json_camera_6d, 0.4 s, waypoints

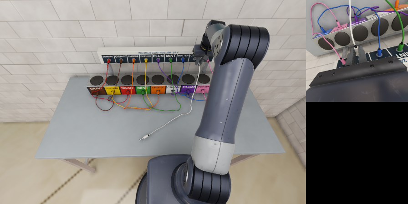R 269 -232 811, -1 38 92, -100 2 -2, 12. Base. Head 0 55. Camera 1571, 0 -57 -82
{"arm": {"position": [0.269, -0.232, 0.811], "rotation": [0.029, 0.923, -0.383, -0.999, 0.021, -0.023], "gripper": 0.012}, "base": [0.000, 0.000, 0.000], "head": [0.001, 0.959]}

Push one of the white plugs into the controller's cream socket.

{"arm": {"position": [0.269, -0.233, 0.817], "rotation": [0.025, 0.925, -0.378, -1.000, 0.018, -0.021], "gripper": 0.000}, "base": [0.000, 0.000, 0.000], "head": [0.002, 0.959]}
